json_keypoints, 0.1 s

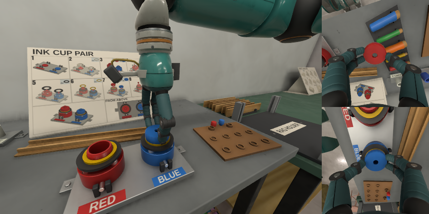R 384 -111 84, 1 -2 -100, 100 -6 1, 44, tips 0 -31 145, 12 30 146, -12 31 146. L 395 242 120, 0 1 -100, 32 95 0, 45, tips 0 31 145, 12 -31 146, -12 -31 146. Base. Head -23 20. Camera 192 -37 208, 86 -37 -34, -40 -92 0
{"right": {"points": [382.7, -108.7, 204.2, 351.6, -109.3, 83.9, 415.5, -113.1, 84.5], "thumb": [0.0, -30.8, 144.7], "index": [11.5, 30.2, 146.1], "middle": [-11.5, 30.5, 146.2]}, "left": {"points": [395.5, 241.0, 240.2, 405.5, 272.4, 120.3, 384.8, 211.0, 120.0], "thumb": [0.0, 31.0, 145.1], "index": [11.5, -31.0, 146.0], "middle": [-11.5, -30.6, 146.1]}, "base": [0.0, 0.0, 0.000], "head": [-0.408, 0.350]}

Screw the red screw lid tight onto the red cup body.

{"right": {"points": [381.2, -108.6, 200.2, 359.3, -100.5, 80.0, 404.2, -120.2, 80.5], "thumb": [0.0, 2.0, 131.4], "index": [11.5, 4.8, 138.4], "middle": [-11.5, 5.0, 138.2]}, "left": {"points": [395.8, 241.1, 240.6, 403.5, 265.6, 120.7, 387.5, 217.9, 120.5], "thumb": [0.0, -0.7, 133.7], "index": [11.5, -3.9, 137.0], "middle": [-11.5, -3.4, 137.2]}, "head": [-0.406, 0.350]}
